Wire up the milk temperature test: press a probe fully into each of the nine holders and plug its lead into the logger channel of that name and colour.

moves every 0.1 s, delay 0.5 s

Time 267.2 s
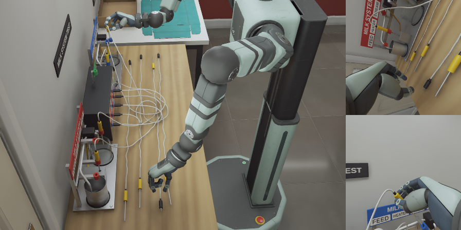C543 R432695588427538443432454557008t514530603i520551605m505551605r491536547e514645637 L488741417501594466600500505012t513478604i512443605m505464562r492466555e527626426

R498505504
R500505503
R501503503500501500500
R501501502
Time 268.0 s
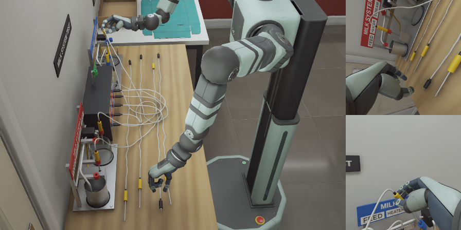C543 R427701593427538443432456558008t514530603i520551605m505551605r491536547e513648636 L488741417501594466600500505012t513478604i512443605m505464562r492466555e527626426

R501514510
R501512509
R501508507
R501505505
R502505504500500499500t500512496i498493498
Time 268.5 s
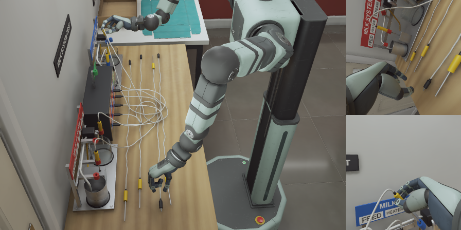C543 R427702594427538443432456559008t514530603i520551605m505551604r491536547e512649635 L488741417501594466600500505012t513478604i512443605m505464562r492466555e527626426

hold
hold
R501500502
Rt500509497i499495498m500495498
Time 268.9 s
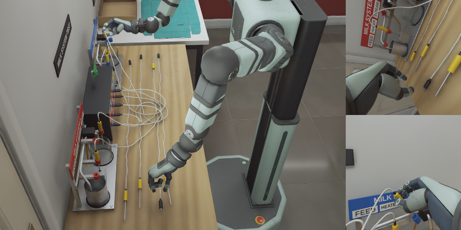C543 R427707597427537443432456559008t515530603i520551605m505551605r491536547e512652635 L488741417501594466600500505012t513478604i512443605m505464562r492466555e527626426

R501499500t500503499i500498499m500498499
R501498500t500499500i500501500m500501500
hold
R502498500t500499500i500501500m500501500
